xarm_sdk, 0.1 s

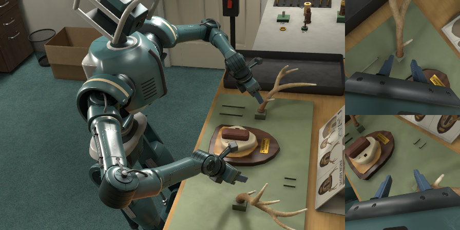R 431 -134 107, 37 58 -73, 84 -54 -1, 60. L 435 293 126, 36 27 -89, 60 -80 0, 46. Base. Camera 629 -1127 1118, -30 75 -60, 95 30 -10
right.set_servo_cartesian([431.0, -134.0, 107.2, -179.6, -43.5, 57.2])
right.set_gripper_position(462)
left.set_servo_cartesian([435.0, 293.3, 125.5, -179.8, -26.6, 37.1])
left.set_gripper_position(357)
base.move(0.0, 0.0, 0.0)

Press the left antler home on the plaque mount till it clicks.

right.set_servo_cartesian([431.0, -133.9, 107.2, -179.6, -43.5, 57.2])
left.set_servo_cartesian([434.6, 302.8, 123.3, -183.9, -28.9, 47.5])
